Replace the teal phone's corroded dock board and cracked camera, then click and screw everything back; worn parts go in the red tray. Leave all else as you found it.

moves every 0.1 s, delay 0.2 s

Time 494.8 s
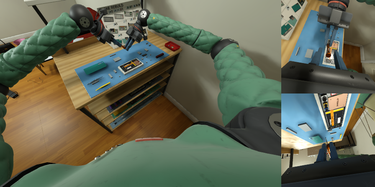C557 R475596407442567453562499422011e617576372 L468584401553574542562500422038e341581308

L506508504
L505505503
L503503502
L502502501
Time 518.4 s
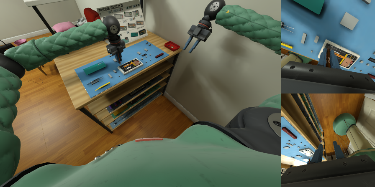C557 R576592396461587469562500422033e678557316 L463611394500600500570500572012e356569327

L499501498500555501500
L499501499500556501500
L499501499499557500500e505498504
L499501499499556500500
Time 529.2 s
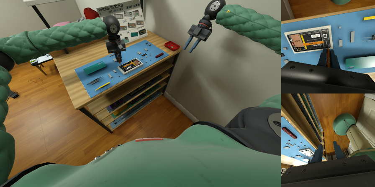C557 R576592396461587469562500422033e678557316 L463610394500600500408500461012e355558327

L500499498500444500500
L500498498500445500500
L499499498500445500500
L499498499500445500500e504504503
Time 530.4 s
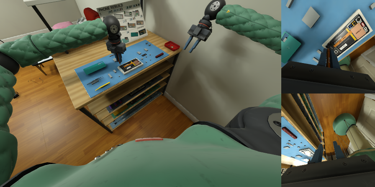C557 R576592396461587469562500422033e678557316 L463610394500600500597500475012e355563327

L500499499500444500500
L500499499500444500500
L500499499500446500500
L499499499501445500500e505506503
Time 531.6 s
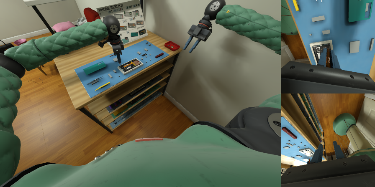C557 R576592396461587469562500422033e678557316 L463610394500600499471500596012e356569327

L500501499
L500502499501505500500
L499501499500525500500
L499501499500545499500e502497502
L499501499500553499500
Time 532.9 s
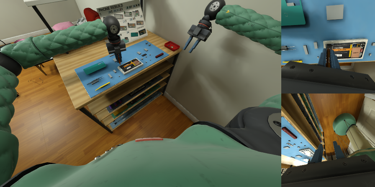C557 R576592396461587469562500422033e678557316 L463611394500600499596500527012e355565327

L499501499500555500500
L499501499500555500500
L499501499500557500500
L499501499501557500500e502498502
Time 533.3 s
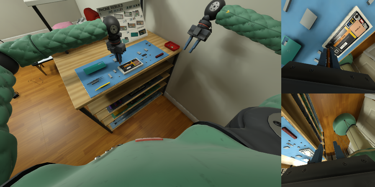C557 R576592396461587469562500422033e678557316 L463611394500600499586499448012e355562328

L499501499501556500500
L499501499500556500500
L499501499500555500500e505498504
L499501499500556500500
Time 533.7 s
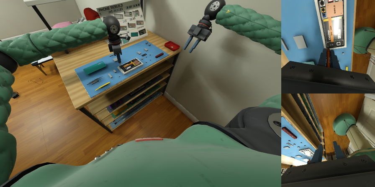C557 R576592396461587469562500422033e678557316 L463611394500600500518500402012e355561328

L499501499501556500500
L499501499501555500500e504499503
L499501499500555500500
L499501499500557500500
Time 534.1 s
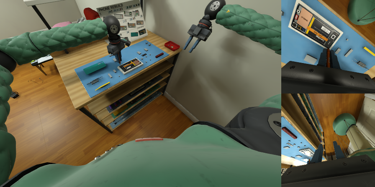C557 R576592396461587469562500422033e678557316 L463610394499600500440499420012e355560328

L499501499500557500500e504501503
L499501499500555499500
L500501499500555499500e502498502
L500501499501557500500
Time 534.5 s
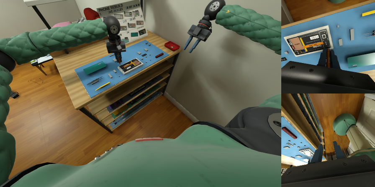C557 R576592396461587469562500422033e678557316 L463611394499600500400499490012e355559328

L500501499501553500500
L499501499500539500500
L499501499500524499500
L499501499500512500500
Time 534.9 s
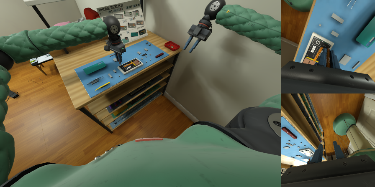C557 R576592396461587469562500422033e678557316 L463611394500600500424500565012e355557328

hold
hold
L499499499501496500500
L499497499501489500500
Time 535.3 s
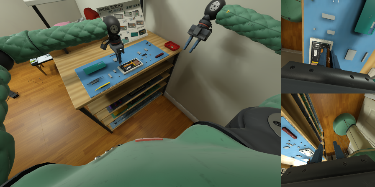C557 R576592396461587469562500422033e678557316 L463611394500600499441500580012e355557328

L499497499500472500500e504501503
L500497499500455500500
L500498498501447500500e504502503
L499499498501445500500
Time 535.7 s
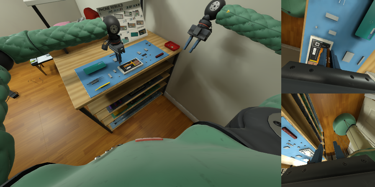C557 R576592396461587469562499422033e678557316 L463610394500600500425500566012e355557328

L499498499500444500500
L499499499500445500500e504504503
L499499499500444500500
L499498499500444500500
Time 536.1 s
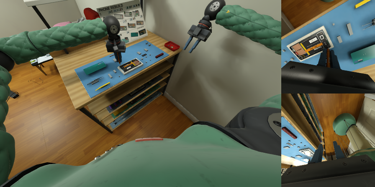C557 R576592396461587469562500422033e678557316 L463610394500600500400500492012e355558328

L500499498500444500500e504504503
L500499498500445501500
L499498499500446501500
L499498499500444500500e504504503
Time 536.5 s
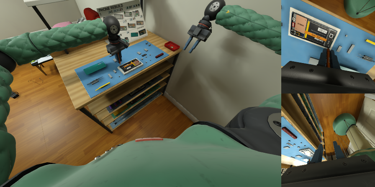C557 R576592396461587469562500422033e678557316 L463611394500600500440500420012e355559327

L499498499500445500500
L500498498500446500500
L500499498500445500500
L500499499500444500500e503506502
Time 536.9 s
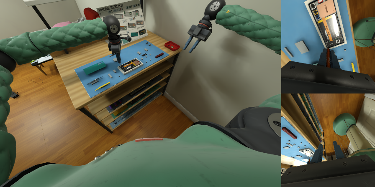C557 R576592396461587469562500422033e678557316 L463610394499600499518499402012e355560328

L499499499500444500500
L500499498500444500500
L500499498500444500500e503505502
L499498499500444501500
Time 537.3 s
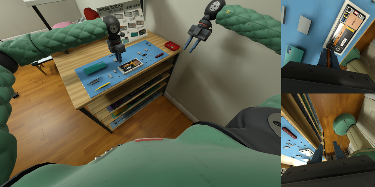C557 R576592396461587469562500422033e678557316 L463610394500600499584500446012e355562328

L499498499500445501500
L500499499501445500500e505506503
L500498499501444500500
L499498499500445500500
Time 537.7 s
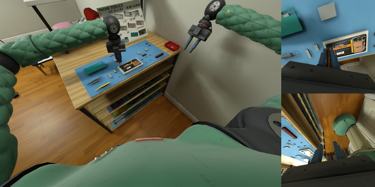C557 R576592396461587469562500422033e678557316 L463610394500600499597501526012e356563328

L499499499500445500500e503505502
L500499499500446500500
L500498499501445500500
L499499499500447500500
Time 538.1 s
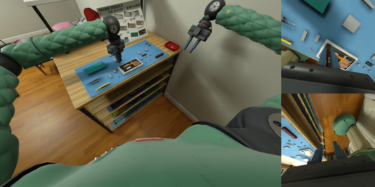C557 R576592396461587469562500422033e678557316 L463610394500600499545501589012e356565327

L499499499500465500500e503503502
L499499499500481500500
hold
L500498499500498500500
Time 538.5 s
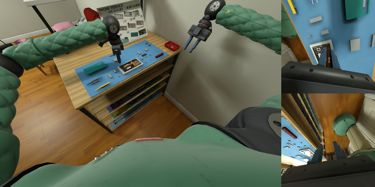C557 R576592396461587469562500422033e678557316 L463610394501600500477501597012e356567327

hold
hold
L499501498500501500500
L499502498500506500500
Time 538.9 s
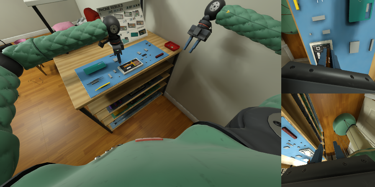C557 R576592396461587469562500422033e678557316 L463610394500600500471500596012e356567327

L499501498500525500500
L499501499500544500500
L499501499500554500500e503497503
L499501499500556500500
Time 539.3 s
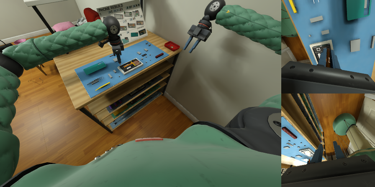C557 R576592396461587469562500422033e678557316 L463611394500600500486500599012e356567327

L499501499500555500500
L499501499500556500500e502499502
L499501499500557499500
L499501499501556499500e504498503
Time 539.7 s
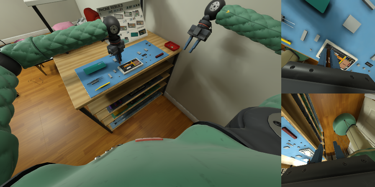C557 R576592396461587469562500422033e678557316 L463611394500600499561500579012e356565328

L499501499501557500500
L499501499501555500500
L499501499500555500500e503497503
L499501499500556500500
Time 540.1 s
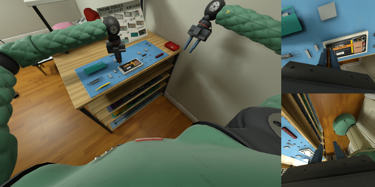C557 R576592396461587469562500422033e678557316 L463611394500600499600500506012e355563327

L499501499500556500500
L499501499500556500500
L499501499501557500500e504499503
L499501499501557500500
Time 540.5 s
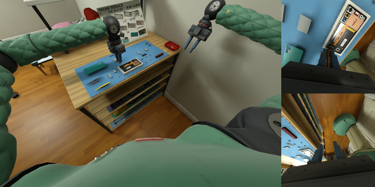C557 R576592396461587469562500422033e678557316 L463611394500600499573499432012e355561328

L499501499500556500500
L499501499500555500500e505499504
L499501499500556500500
L499501499500555500500
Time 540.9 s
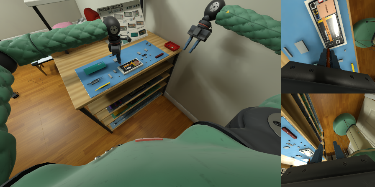C557 R576592396461587469562500422033e678557316 L463611394500600499498499400012e355561328

L499501499500555500500e502499502
L499501499500556499500
L499501499500557500500
L500501499501555500500e504500503
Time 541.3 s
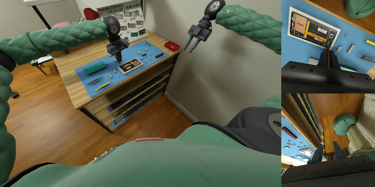C557 R576592396461587469562500422033e678557316 L463611394500600499426499433012e355559328

L500501499501556500500
L499501499500556499500
L499501499500556499500e504500503
L499501498500553500500
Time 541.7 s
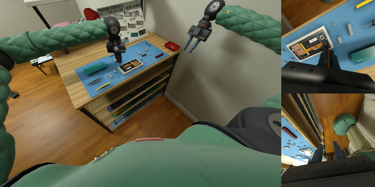C557 R576592396461587469562500422033e678557316 L463611394500600500401500511012e355558328

L499501498501540500500
L499501499500524500500
L499501499500511500500
L499501499500503500500
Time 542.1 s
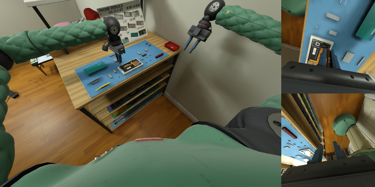C557 R576593396461587469562500422033e678557316 L463611394500600500433500574012e355557328

hold
hold
L499499499500496500500
L499497499500489500500
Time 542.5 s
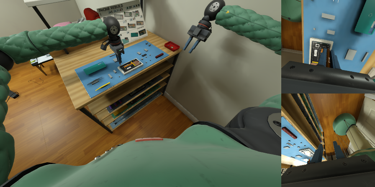C557 R576593396461587469562500422033e678557316 L463611394500600500441500581012e355557328

L499497499501472500500e504501503
L499498498501454501500
L499498498500446501500e505502504
L500498499500445500500
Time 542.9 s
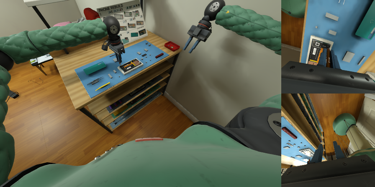C557 R576593396461587469562499422033e678557316 L463611394500600500425500567012e355557327

L500498499500444500500
L499499499500445500500e504503503
L499499499500445500500
L499498499500446500500
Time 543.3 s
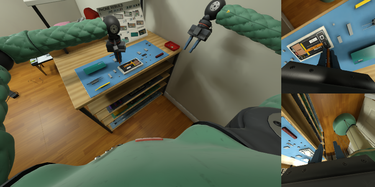C557 R576592396461587469562500422033e678557316 L463610394500600500400500491012e355558328

L500499498500446500500e504505503
L500499498500445500500
L499498499500445500500
L499499499500445500500e504503503
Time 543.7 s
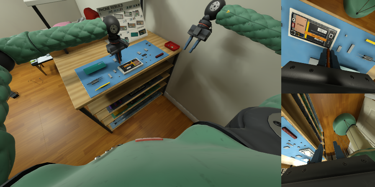C557 R576592396461587469562500422033e678557316 L463610394500600499439500420012e355558328

L499499499500444501500
L500498498500444501500
L500498498500445500500
L499498499500445500500e503505502
